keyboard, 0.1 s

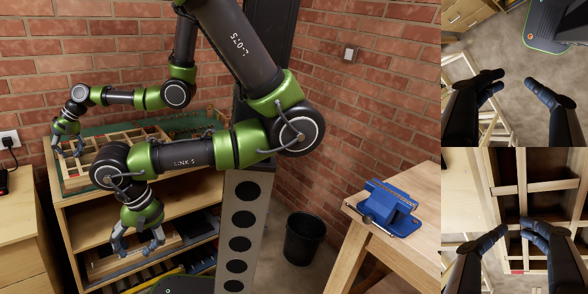R -526 582 911, -6 100 -2, 85 7 52, 19, tips 0 -19 145, 12 17 145, -12 17 145. L -161 543 454, -21 98 -2, 97 21 9, 32, tips 0 25 145, 12 -24 146, -12 -24 146. Base. Camera 1513, 3 49 87, 100 -7 0

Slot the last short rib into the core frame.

R> a1 r6 z4 index 0 1 0 L> a1
